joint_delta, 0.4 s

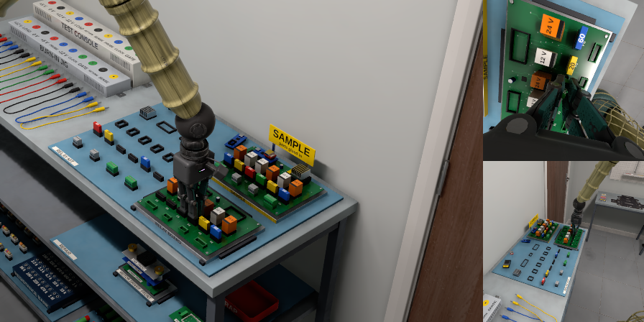R joints 137 22 -24 106 2 -27 59, 618 -575 72, -1 0 -100, -100 6 1, 8. Torso joints 702. Base. Camera -366 -1565 1147, 63 54 -56, 68 -73 6

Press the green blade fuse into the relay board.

R479507509496503517498492 B500500500
